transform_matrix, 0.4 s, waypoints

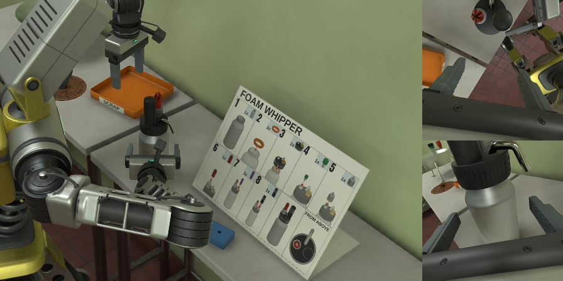R 343 61 115, 28 94 -19, 96 -28 0, 106. L 297 132 302, 0 0 -100, -77 -64 0, 80. Base. Camera -15 -1306 1262, 28 74 -62, 95 -31 5
right matrix: 0.050 0.960 0.275 0.343 0.183 -0.280 0.942 0.061 0.982 0.004 -0.190 0.115; gripper: 0.106
left matrix: 0.635 -0.772 0.003 0.297 -0.772 -0.635 -0.002 0.132 0.004 -0.001 -1.000 0.302; gripper: 0.080
base: 0.000 0.000 0.000

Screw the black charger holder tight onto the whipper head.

right matrix: 0.050 0.960 0.275 0.336 0.183 -0.280 0.942 0.036 0.982 0.003 -0.190 0.120
left matrix: 0.636 -0.771 -0.001 0.290 -0.771 -0.636 0.002 0.139 -0.002 -0.001 -1.000 0.303
